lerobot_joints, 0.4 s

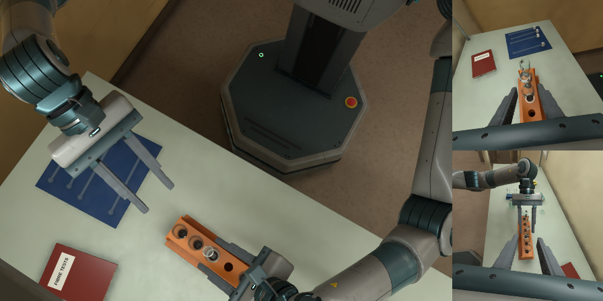R joints 83 34 -54 95 -81 79 166, 669 -60 302, 17 68 -71, 97 -26 -2, 44. L joints 62 24 -40 78 -89 92 -51, 701 69 123, -5 -69 -72, -100 7 0, 48. Torso joints 644. Camera 714 103 983, -24 -14 -96, -51 86 0
{"right_j1.pos": 82.8, "right_j2.pos": 34.4, "right_j3.pos": -54.0, "right_j4.pos": 95.2, "right_j5.pos": -81.2, "right_j6.pos": 79.3, "right_j7.pos": 165.6, "right_grip.pos": 34, "left_j1.pos": 62.4, "left_j2.pos": 24.0, "left_j3.pos": -40.0, "left_j4.pos": 77.8, "left_j5.pos": -89.5, "left_j6.pos": 91.5, "left_j7.pos": -51.3, "left_grip.pos": 38, "t1.pos": 644.4}

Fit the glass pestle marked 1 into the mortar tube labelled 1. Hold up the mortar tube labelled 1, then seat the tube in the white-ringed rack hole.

{"right_j1.pos": 82.8, "right_j2.pos": 34.4, "right_j3.pos": -54.0, "right_j4.pos": 95.2, "right_j5.pos": -81.2, "right_j6.pos": 79.3, "right_j7.pos": 165.6, "right_grip.pos": 34, "left_j1.pos": 68.6, "left_j2.pos": 27.5, "left_j3.pos": -37.9, "left_j4.pos": 75.8, "left_j5.pos": -84.5, "left_j6.pos": 97.7, "left_j7.pos": -50.9, "left_grip.pos": 38, "t1.pos": 644.4}
